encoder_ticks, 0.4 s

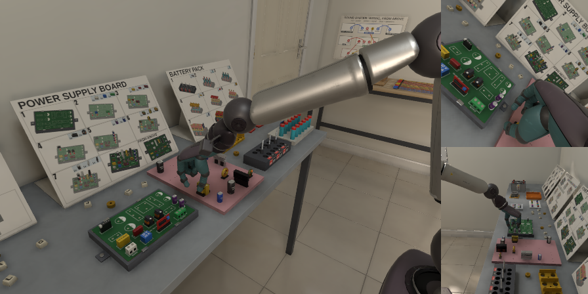R joints 18 26 37 96 -30 27 20, 603 126 853, 1 1 -100, 97 25 1, 13, tips 15 27 125, 15 66 126, 7 44 74, -10 40 66, -21 39 59. Torso joints 483. Base. Camera 182 514 1251, 58 -68 -45, -76 -65 2
2252,2343,2473,3139,1702,2357,2273,13,15,27,125,15,66,126,7,44,74,-10,40,66,-21,39,59,483,0,0,2048

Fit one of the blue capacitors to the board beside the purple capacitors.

2112,2258,2299,3209,1607,2387,2589,13,15,27,125,15,67,126,6,43,74,-10,40,65,-21,39,59,483,0,0,2048
